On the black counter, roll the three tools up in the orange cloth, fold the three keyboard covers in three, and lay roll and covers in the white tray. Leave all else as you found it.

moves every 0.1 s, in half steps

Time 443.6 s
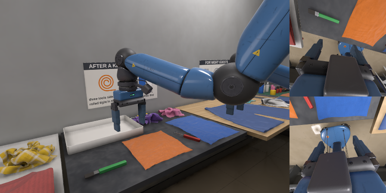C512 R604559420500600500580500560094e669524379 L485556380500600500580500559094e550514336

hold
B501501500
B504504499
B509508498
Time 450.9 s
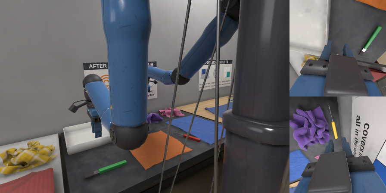C512 R495567530485596526447471580030e548518449 L444577411495600507550509414041e488545343

R500540500e500540500 L500538500e500540500
R501536498e500540500 L500534500e500540500
R501524498e500538500 L500524500e498538503
R500510500e499522502 L500510500e499522502
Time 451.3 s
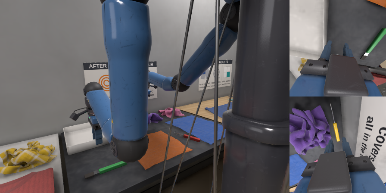C512 R495575530485596525447471580030e548527449 L444585411495600507550509414041e488553344

hold
hold
L501502498
hold
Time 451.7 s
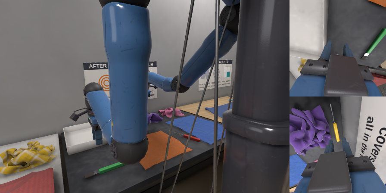C512 R495575530485596526447471580030e548527449 L444585411495600507550509414041e488554344

hold
R500504500
R499510502
R497516505
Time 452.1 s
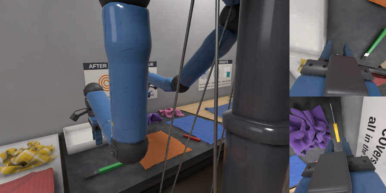C512 R495577531485596525447471580030e548527449 L444585411495600507550509414041e488554344

R493522508
R492530509
R492534509
R495534509499502502500
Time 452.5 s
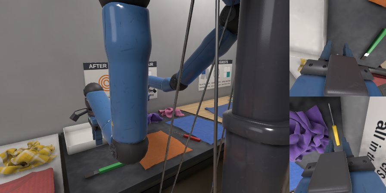C512 R493583533485596525448471580030e546525451 L444585411495600507550509414041e488554344

R496532507
R497528505500500500500
R498528503
R499528502
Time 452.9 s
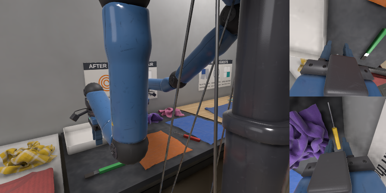C512 R493590534485596525448471580030e545522453 L444585411495600507550509414041e488554344

R499526502
R500522500
R500520500
R500516500
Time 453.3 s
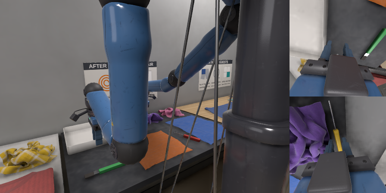C512 R493595534485596525448471580030e544520454 L444585411495600507550509414041e488554344

R500508500
R500502500
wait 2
R500500500500500500497
hold
R500500500500500500497
